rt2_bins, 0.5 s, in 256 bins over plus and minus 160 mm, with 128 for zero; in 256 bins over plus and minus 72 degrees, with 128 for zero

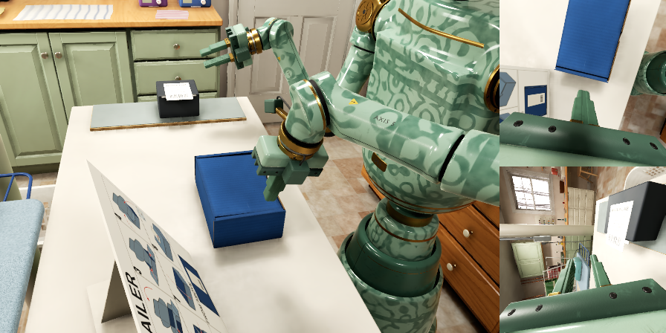R 492 -389 205, 95 -8 -31, -32 -24 -92, 30. L 503 154 154, 16 -26 -95, -98 3 -17, 0. Base. Camera 744 679 606, -29 -77 -57, -95 31 6

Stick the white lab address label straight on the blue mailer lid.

0 130 128 108 133 120 128 186 128 128 128 128 128 128 255 128 128 128
